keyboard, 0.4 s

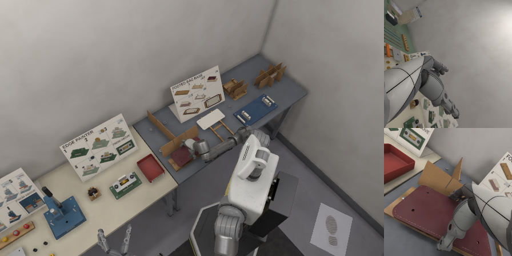R 43 1675 894, -4 100 -3, -61 0 79, 104, tips 8 -16 129, 25 115 134, 7 114 135, -11 114 131. L -277 1247 279, -18 -17 97, 98 -2 18, 104, tips 9 10 133, 25 -112 135, 7 -113 135, -11 -113 131. Base. Camera 1735, 4 84 54, 100 -4 0

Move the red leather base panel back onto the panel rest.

R> d21 r10 w21 q4 x4 thumb -1 -3 -1 index 0 3 -1
